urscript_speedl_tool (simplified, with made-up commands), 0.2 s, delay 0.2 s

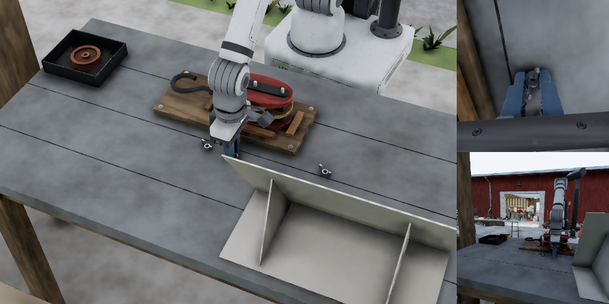R -31 1094 1011, 0 100 0, -44 0 -90, 14. Base. Camera 1932, -3 73 68, 100 4 0

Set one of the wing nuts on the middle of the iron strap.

speedl(in_tool([0.003, -0.010, -0.176, -0.01, 0.00, -0.26]), a=5)
rq_move(240)
set_base([0.000, 0.000, 0.00])
